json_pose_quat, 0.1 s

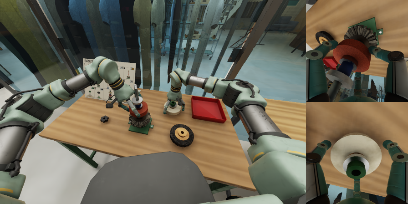R 590 -206 33, 0 0 -100, 41 91 0, 136, tips 0 -76 147, 66 38 147, -66 38 147. L 493 40 155, -6 -37 -93, 16 91 -38, 91, tips 0 40 146, 54 -27 147, -54 -27 147. Base. Head -7 43. Camera 108 -11 553, 72 -9 -69, -12 -99 0
{"right": {"position": [0.590, -0.206, 0.033], "rotation": [0.000, 0.211, 0.977, 0.002], "gripper": 0.136, "thumb": [0.000, -0.076, 0.147], "index": [0.066, 0.038, 0.147], "middle": [-0.066, 0.038, 0.147]}, "left": {"position": [0.493, 0.040, 0.155], "rotation": [0.017, -0.083, -0.978, 0.192], "gripper": 0.091, "thumb": [0.000, 0.040, 0.146], "index": [0.054, -0.027, 0.147], "middle": [-0.054, -0.027, 0.147]}, "base": [0.000, 0.000, 0.000], "head": [-0.120, 0.751]}

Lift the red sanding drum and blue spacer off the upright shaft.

{"right": {"position": [0.591, -0.205, 0.033], "middle": [-0.066, 0.037, 0.147]}, "left": {"position": [0.494, 0.038, 0.177], "rotation": [0.017, -0.081, -0.978, 0.191], "gripper": 0.076, "thumb": [0.000, 0.033, 0.144], "index": [0.022, -0.013, 0.144], "middle": [-0.021, -0.014, 0.144]}}
